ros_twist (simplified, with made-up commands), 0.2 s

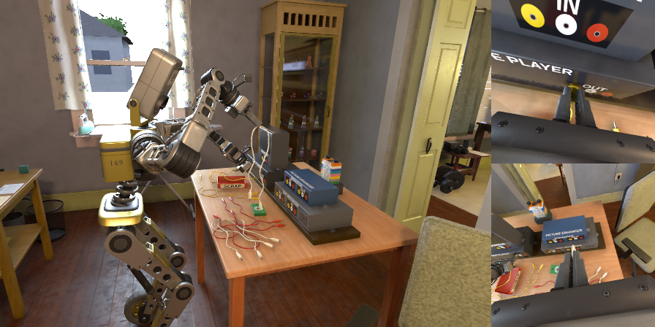R 407 -326 1229, 74 3 -67, 5 -100 0, 3. L 593 105 860, 70 -4 -72, -6 -100 1, 9. Base. Camera 27 -1261 1409, 33 89 -31, 94 -34 2

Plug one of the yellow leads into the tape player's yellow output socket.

right_twist: {linear: {x: 0.000, y: 0.000, z: 0.000}, angular: {x: 0.00, y: 0.00, z: 0.00}}
right_gripper: {position: 0.004}
left_twist: {linear: {x: -0.023, y: 0.003, z: 0.000}, angular: {x: 0.00, y: 0.00, z: 0.00}}
left_gripper: {position: 0.000}
cmd_vel: {linear: {x: 0.000, y: 0.000}, angular: {z: 0.00}}
